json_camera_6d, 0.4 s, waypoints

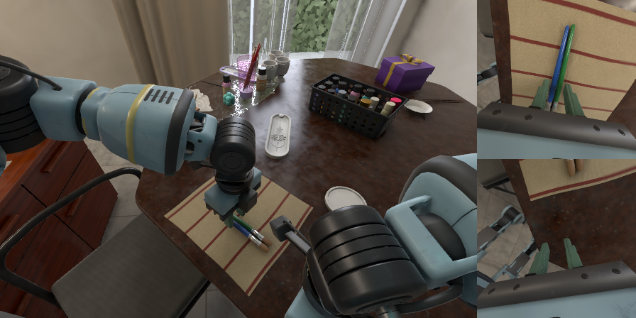R 107 233 341, 1 70 71, 67 -53 52, 30. L -8 128 493, 0 71 70, 67 -52 53, 29. Base. Head 12 45. Camera 468, 0 -71 -71
{"right": {"position": [0.107, 0.233, 0.341], "rotation": [-0.746, -0.469, 0.472, 0.666, -0.533, 0.522], "gripper": 0.030}, "left": {"position": [-0.008, 0.128, 0.493], "rotation": [-0.741, -0.473, 0.476, 0.671, -0.521, 0.527], "gripper": 0.029}, "base": [0.000, 0.000, 0.000], "head": [0.209, 0.784]}

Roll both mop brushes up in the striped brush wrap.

{"right": {"position": [0.104, 0.232, 0.343], "rotation": [-0.761, -0.458, 0.460, 0.649, -0.543, 0.533], "gripper": 0.030}, "left": {"position": [-0.056, 0.109, 0.484], "rotation": [-0.534, -0.594, 0.601, 0.845, -0.375, 0.381], "gripper": 0.029}, "base": [0.000, 0.000, 0.000], "head": [0.207, 0.784]}
